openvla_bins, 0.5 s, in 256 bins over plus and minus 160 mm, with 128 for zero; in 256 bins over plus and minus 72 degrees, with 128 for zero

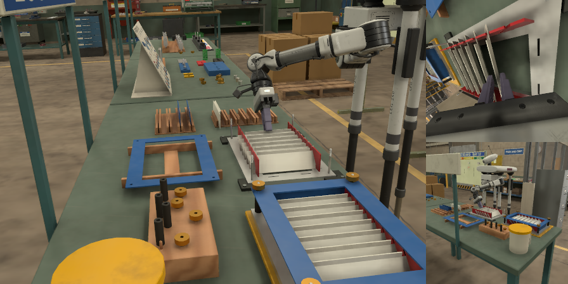R 176 -44 1281, 10 96 -25, -8 26 96, 15. Base. Camera 488, -3 -93 -36

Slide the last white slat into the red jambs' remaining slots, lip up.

108 92 163 139 103 122 41 128 128 128
